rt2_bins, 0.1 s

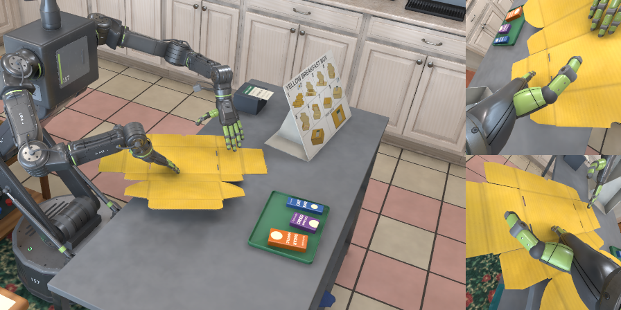R 495 -139 830, -3 -20 -98, 29 94 -20, 91, tips 116 43 47, 27 144 97, 9 155 100, -18 145 97, -38 123 85. L 591 196 864, -22 13 -97, -78 57 26, 89, tips 116 -43 47, 27 -144 97, 4 -151 105, -18 -145 97, -38 -123 85. Base. Camera 1255 -1318 1946, -30 76 -58, 90 42 8

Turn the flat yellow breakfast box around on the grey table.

0 128 128 128 128 128 128 52 128 128 128 128 128 128 124 128 128 128 128 128 128 128 128 142 117 127 128 126 133 14 128 128 128 128 128 128 128 128 128 128 128 128 128 128 128 128 128 128
